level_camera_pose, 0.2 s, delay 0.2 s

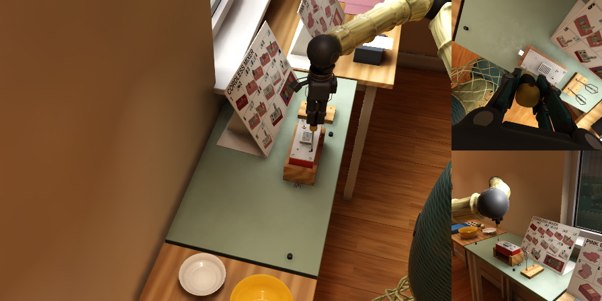R 226 1099 1133, 0 100 0, 6 0 100, 31. Base. Camera 1393, -3 74 67, 100 4 0
R556775533500600500506500600031 B500500500

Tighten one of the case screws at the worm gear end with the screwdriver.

R559774542500600499436500577022
